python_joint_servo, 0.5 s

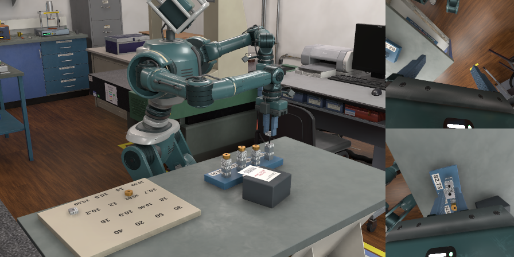R joints 89 32 -86 92 -91 94 -6, 490 -130 136, 0 0 -100, 91 -41 0, 23. L joints 109 48 -95 118 -74 92 -110, 381 169 210, 0 0 -100, 0 100 0, 110. Torso joints 403. Base. Camera 879 -1665 678, -39 86 -32, 91 41 -1
right.servo_j([1.551, 0.566, -1.493, 1.608, -1.582, 1.641, -0.102])
right.gripper.move(0.023)
left.servo_j([1.904, 0.831, -1.650, 2.061, -1.295, 1.613, -1.912])
left.gripper.move(0.110)
torso.move(0.403)
base.move(0.000, 0.000, 0.000)

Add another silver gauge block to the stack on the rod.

right.servo_j([1.507, 0.567, -1.515, 1.609, -1.621, 1.597, -0.103])
right.gripper.move(0.020)
